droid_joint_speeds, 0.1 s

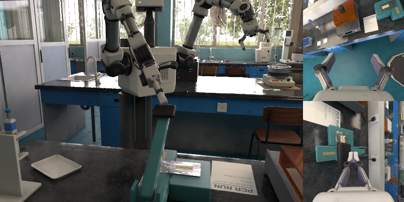R joints 153 11 118 29 15 83, 634 -315 269, 73 -8 -68, 55 -53 65, 0. L joints 170 10 102 25 -33 97, 598 232 450, 59 -34 -73, -76 -55 -36, 96. Torso joints 630. Camera 1352 -832 484, -81 53 -24, 55 84 0

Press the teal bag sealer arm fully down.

[0.00, -0.01, 0.00, 0.00, 0.00, 0.00, 1.00, 0.00, 0.01, 0.00, -0.01, 0.00, 0.00, 0.00, 0.000]
